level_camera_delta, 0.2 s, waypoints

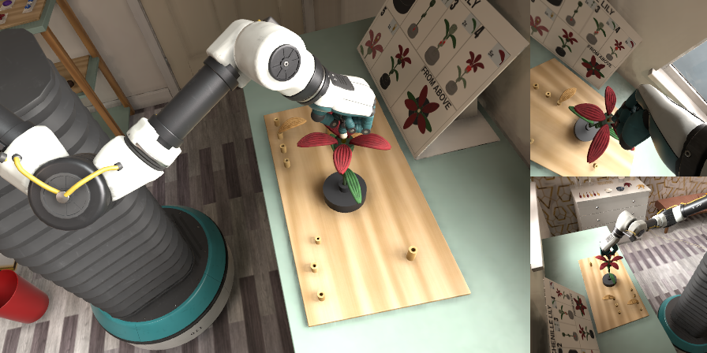R 56 490 436, 0 100 0, 97 0 25, 0, tips 21 44 80, 18 45 123, 6 43 74, -10 40 66, -22 39 60. Base. Camera 712, -13 80 58, 99 16 0

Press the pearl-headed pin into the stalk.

R502501501500500500500t500501500i499503501m500500500r500500500l500500500 B500500500
